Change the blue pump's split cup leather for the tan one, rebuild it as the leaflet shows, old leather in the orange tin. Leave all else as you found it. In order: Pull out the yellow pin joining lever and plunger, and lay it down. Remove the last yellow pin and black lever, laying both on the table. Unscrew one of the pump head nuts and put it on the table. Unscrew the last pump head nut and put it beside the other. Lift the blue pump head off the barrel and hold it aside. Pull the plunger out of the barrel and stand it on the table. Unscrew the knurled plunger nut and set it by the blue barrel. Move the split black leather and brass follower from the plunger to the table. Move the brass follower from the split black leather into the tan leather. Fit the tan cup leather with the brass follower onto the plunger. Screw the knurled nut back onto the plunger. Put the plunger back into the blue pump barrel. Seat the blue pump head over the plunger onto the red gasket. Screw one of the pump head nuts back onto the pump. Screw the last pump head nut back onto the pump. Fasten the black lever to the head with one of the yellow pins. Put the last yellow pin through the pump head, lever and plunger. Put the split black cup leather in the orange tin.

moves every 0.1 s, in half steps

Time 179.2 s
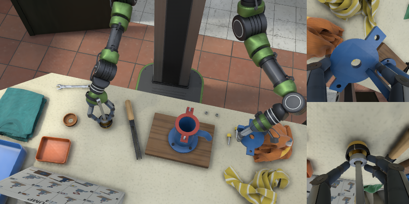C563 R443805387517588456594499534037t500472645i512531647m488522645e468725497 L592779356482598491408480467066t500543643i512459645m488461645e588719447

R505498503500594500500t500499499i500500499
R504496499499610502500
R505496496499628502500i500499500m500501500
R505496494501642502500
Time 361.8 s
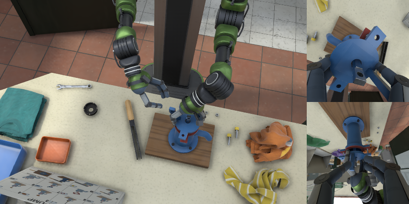C563 R505749380570564470540500592029t500476645i512522646m488523647e468725499 L529766366491599491403489479066t500543643i512458645m488461645e572723459

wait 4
R510500499
R520502496
R527502492500498500500
R529502492
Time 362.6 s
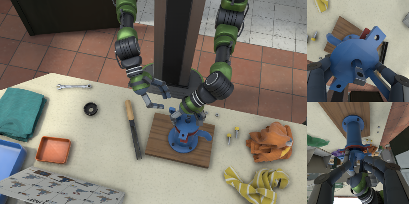C563 R507749380570564470539500592029t500476645i512522646m488523647e468725498 L529766366491599491403489479066t500543643i512458645m488461645e572723459

R523502493
R518500497
R512498499
R506498500
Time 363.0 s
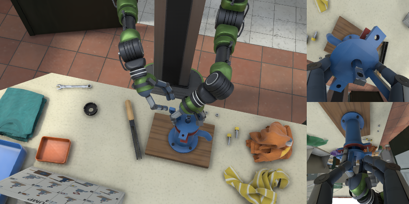C563 R510749378570565470539500592029t500476645i512522646m488523647e468725497 L529766366491599491403489479066t500543643i512458645m488461645e572723459

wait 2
L499500502t500477496i500516499m500511500
Lt500492499i500506500m500504500
Lt500501501i500500501m500500501
Lt500502502i500498502m500498502
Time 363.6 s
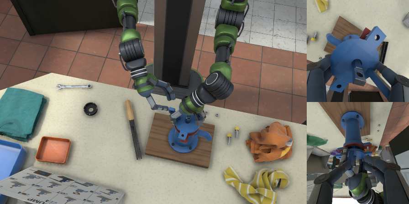C563 R511749378570565470539500592029t500476645i512522646m488523647e468725496 L529766366491599491403489479069t500545644i512458645m488461644e572723459

Lt500502502i500497502m500496503
Lt500502501i500497501m500495502
Lt500511500i500487500m500484501
Lt500520499i500478499m500476500
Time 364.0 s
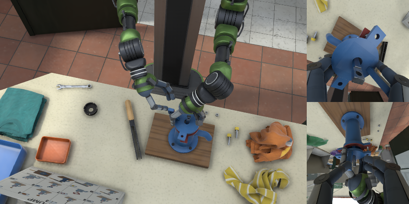C563 R510749378570565470539500592030t500476645i512522646m488523647e468725497 L528765366490599490403489479078t500550646i512452647m488459646e572723459

Lt500516500i500477498m500472499
Lt500507500i500490499m500470497
Li500501500m500478496
Rt500500501 Lm500499500
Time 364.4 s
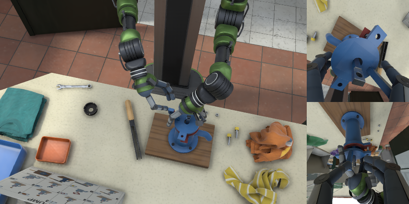C563 R510749378570564470539500592029t500476645i512522646m488523647e468725496 L528766366491599491403489479117t500565645i512434646m488427645e572723459

Lm500509502
Lm500510502
Lm500506501
hold
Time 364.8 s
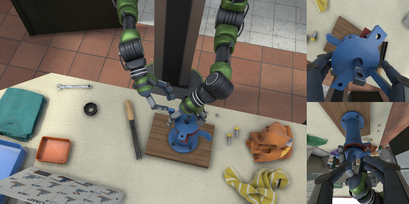C563 R510749378570564470539500592030t500476646i512522646m488523647e468725497 L529766366490599490403488479111t500564646i512436647m488436646e572723459

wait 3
Rt500499499 L501498502t500499500
L502496501
L502496499
hold
L500496500
L500496500t500501500
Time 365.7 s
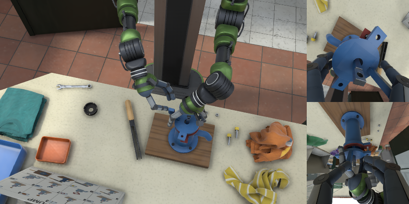C563 R511749378570565470539500592030t500475645i512522646m488523647e468725496 L529765366490599490403488479110t500563646i512436647m488436646e572723459

hold
Rt500501500 L502496499499500498500
L502496499502500493500
Rt500501501 L501494498503502489500
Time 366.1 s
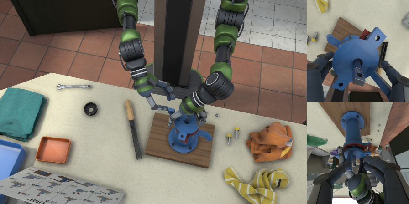C563 R510749378570565470539500592030t500476645i512522646m488523647e468725496 L529765366491599491403489479111t500564646i512436647m488436646e572723458

L501494498506504484500
L502492499507504481500
L502492499508504477500
L501490502508504477500
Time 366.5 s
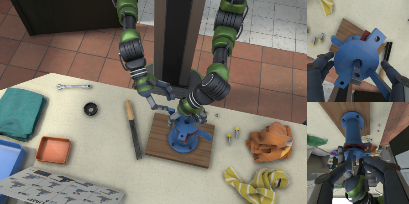C563 R510749378570564470539500592029t500476646i512522646m488523647e468725497 L529764365501600494402499481111t500564646i512436647m488436646e570721454

L501490504508504477500
L502490506507504479500
Rt500499500 L502494506504504484500
L501496504
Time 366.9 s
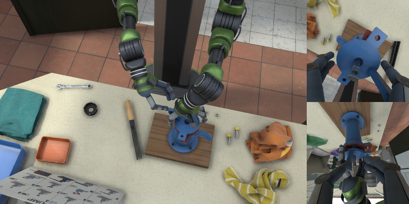C563 R510749378570564470539500592029t500476646i512522646m488523647e468725497 L530763366512599498402511483111t500564646i512436647m488436646e567720451

Rt500499499
hold
hold
hold
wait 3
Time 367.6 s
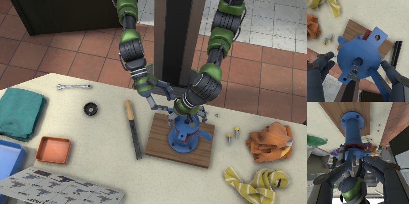C563 R510749378570564470539500592030t500476645i512522646m488523647e468725497 L530763366514599498402513484111t500564646i512436647m488436646e567720451

Rt500500501 L501498502
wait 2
L498498499
L495498497t500497500i500504500m500504500
Lt500488500i500512500m500512500
Lt500488500i500512500m500512500
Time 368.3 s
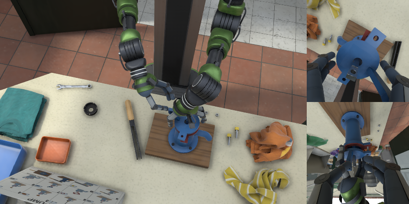C563 R510749378570564470539500592030t500476646i512522646m488523647e468725497 L529763365514599498402513484103t500561646i512441647m488441647e567720450

Lt500488500i500512500m500512500
Lt500488498i500512497m500501500
L501500502501500502500t500488494i500500501m500499500
Lt500496501i500504501m500505501
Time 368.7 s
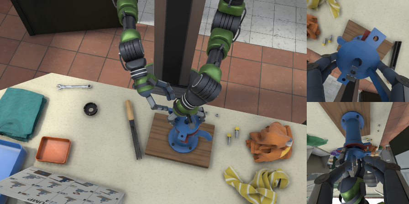C563 R510749378570564470539500592030t500476646i512522646m488523647e468725497 L529763365513599498402513484086t500550644i512448645m488445646e567720450

Lt500486501i500514501m500516500
L501496502t500477500i500526499m500527499
Lt500471497i500527498m500528499
Lt500469495i500527497m500528498
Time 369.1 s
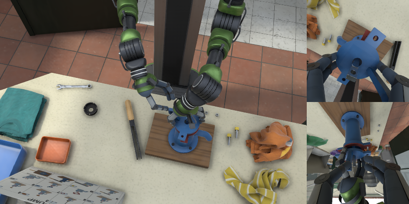C563 R511749378570565470539500592029t500477645i512522646m488523647e468725497 L529763365513599498402513484083t500548645i512450646m488448646e567720450

hold
Rt500501499
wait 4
Rt500499501
hold
hold
R484496509 L501494502501498502500
R467490516500502500500 L501490504501494504500
R452482520501514502500 L504490505502490508500
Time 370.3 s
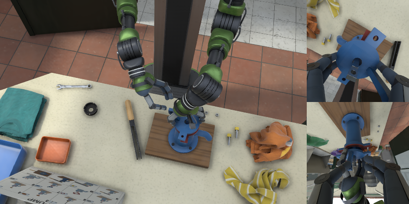C563 R508749379570565470539500592030t500476646i512522646m488523647e468725497 L529763365512599499402512482083t500549645i512450646m488448646e567720450

R446474522501530504500 L504490505501486510500
R445468520504542505500 L504490507502484514500
R445464518504548507500 L504490507502484514500
R446460516504550507500 L504492505501488510500
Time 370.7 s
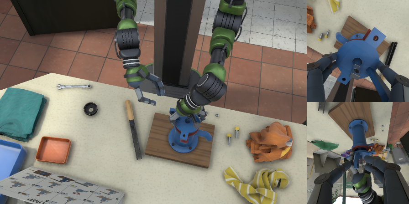C563 R499744382561567457558499582030t500476646i512522646m488523647e467725504 L530762366505600501404505474083t500549645i512450646m488448646e568721451

R448462513504550507500
R451464512504548507500 L501492502
R457470510504542505500
R471478508503528503500
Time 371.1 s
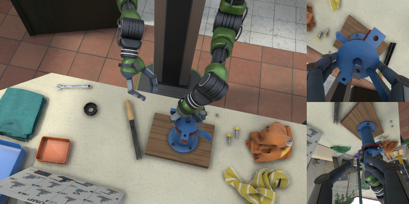C563 R491739383546570446576500565030t500476646i512522646m488523647e467724507 L530762366504600501404504473083t500549645i512450646m488448646e569721452

hold
R493494504501506502500
hold
hold
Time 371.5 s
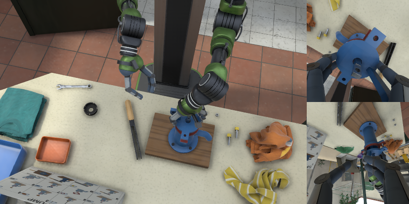C563 R490738383543571444579500561030t500476646i512522646m488523647e466724507 L530762366504600501404504473083t500549645i512450646m488448646e569721452

hold
hold
R501498504
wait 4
L501498502
L501504502501500502500
L501508504
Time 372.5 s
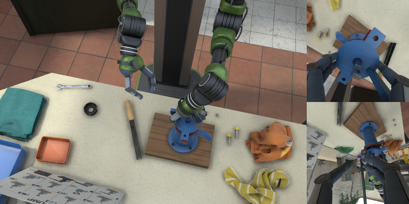C563 R490738383543571444579500561030t500476646i512522646m488523647e466724507 L530762366504600501404504473083t500549645i512450646m488448646e569721452

L501510504
L501512504
L501512502
L501512502
